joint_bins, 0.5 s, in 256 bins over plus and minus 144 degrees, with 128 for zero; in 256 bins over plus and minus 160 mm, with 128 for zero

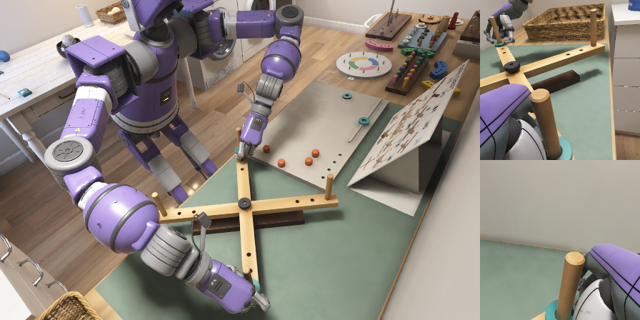R joints 111 54 -95 58 114 -36 10, 682 -353 86, 8 46 -88, 99 -17 0, 29, tips 16 16 107, 16 77 108, 6 44 71, -10 41 63. L joints 118 41 -107 116 98 -33 15, 387 -24 82, -37 -21 -90, -50 87 0, 29, tips 16 -17 107, 16 -78 107, 6 -43 71, -10 -40 64. Torso joints 386. Base. Camera 876 -542 736, -49 52 -70, 79 61 -10

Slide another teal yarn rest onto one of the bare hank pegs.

132 133 128 133 125 124 130 78 128 128 128 128 128 128 128 128 129 128 128 128 133 133 129 131 128 126 134 78 128 128 128 128 128 128 128 128 129 128 128 128 129 128 128 128
